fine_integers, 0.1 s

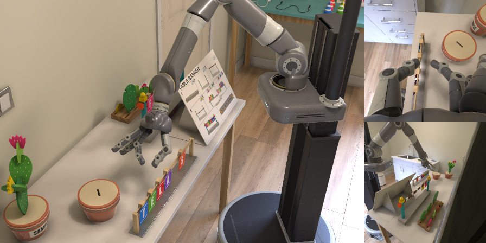R 638 289 1002, 27 61 -74, 88 -47 -6, 25, tips 0 -26 175, 30 124 157, 0 23 178, -30 122 160. Base. Camera 663 1531 2001, -9 -82 -56, -99 11 1
63805,28869,100155,-22463,-13067,-8084,2548,0,-2571,17545,3034,12448,15698,0,2308,17837,-3034,12180,15959,0,0,0

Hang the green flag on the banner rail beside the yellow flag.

63675,32731,97818,-22451,-13041,-9072,2549,0,-2513,17534,3034,12453,15692,0,2302,17842,-3034,12578,15565,-1,-1,1
